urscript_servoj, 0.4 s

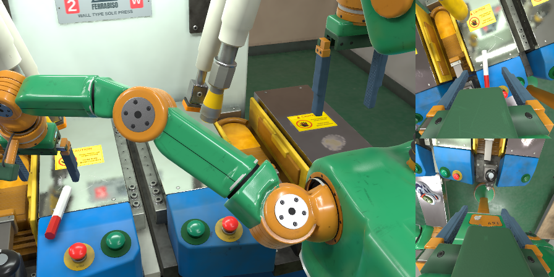R joints 158 -1 -102 65 -22 109 -110, 228 16 1321, 0 0 -100, 0 -100 0, 80. L joints 130 35 121 41 52 81 97, 397 485 1157, 40 -9 -91, -27 -96 -2, 80. Torso joints 906. Camera -334 400 1670, 81 -23 -54, -28 -96 0
servoj([2.7639, -0.0126, -1.7742, 1.1277, -0.3897, 1.8971, -1.9190]) # right
rq_move(0) # right
servoj([2.2655, 0.6178, 2.1041, 0.7149, 0.9069, 1.4077, 1.6992]) # left
rq_move(0) # left
set_torso([0.906])

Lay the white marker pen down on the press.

halt
